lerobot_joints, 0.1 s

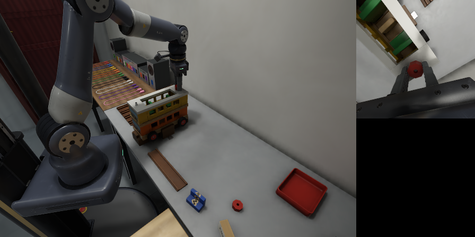R joints -38 34 74 0 72 -149, 449 300 212, 0 0 -100, -12 99 0, 31. Torso joints 457. Base. Camera 337 -426 594, 12 78 -62, 99 -16 -2
{"j1.pos": -37.6, "j2.pos": 34.2, "j3.pos": 74.0, "j4.pos": -0.1, "j5.pos": 71.7, "j6.pos": -149.5, "grip.pos": 28, "t1.pos": 456.6, "forward.pos": 0.0, "left.pos": 0.0, "turn_left.pos": 0.0}

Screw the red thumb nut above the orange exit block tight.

{"j1.pos": -37.5, "j2.pos": 34.2, "j3.pos": 74.0, "j4.pos": -0.1, "j5.pos": 71.9, "j6.pos": -123.5, "grip.pos": 20, "t1.pos": 456.6, "forward.pos": 0.0, "left.pos": 0.0, "turn_left.pos": 0.0}
